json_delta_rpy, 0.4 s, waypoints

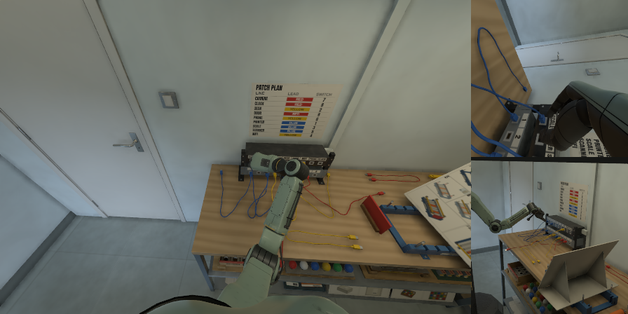R 460 -557 191, 50 -54 -67, 81 57 15, 15, tips 19 32 149, 20 80 150, 8 52 90, -14 48 79. Base. Head -43 41. Camera 92 -57 782, 55 -51 -66, -68 -74 0

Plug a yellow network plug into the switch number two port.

{"arm": {"position": {"x": -36.9, "y": -10.9, "z": 7.6}, "rotation": {"roll": 8.4, "pitch": -9.0, "yaw": -23.1}, "grip": 0.15, "thumb": {"thumb_x": 0.1, "thumb_y": -1.3, "thumb_z": 0.0}, "index": {"index_x": -0.4, "index_y": 1.3, "index_z": 0.0}, "middle": {"middle_x": -0.1, "middle_y": -0.1, "middle_z": 0.1}, "ring": {"ring_x": 0.0, "ring_y": -0.1, "ring_z": -0.6}}, "head": {"pan": 0.1, "tilt": 0.0}}
